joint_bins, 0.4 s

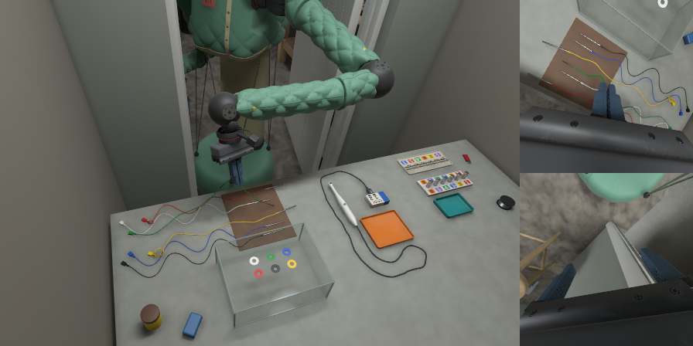R joints -34 3 -11 143 1 -100 1, 306 -158 674, 13 10 -99, -18 98 8, 110. L joints 74 57 -77 104 58 -95 -75, 815 411 960, 25 31 -92, 86 -50 7, 2. Torso joints 673. Camera 1409 685 1678, -65 -23 -72, -39 92 6

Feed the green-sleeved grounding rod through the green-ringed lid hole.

128 128 128 128 128 128 128 255 142 141 141 135 143 124 104 14 128
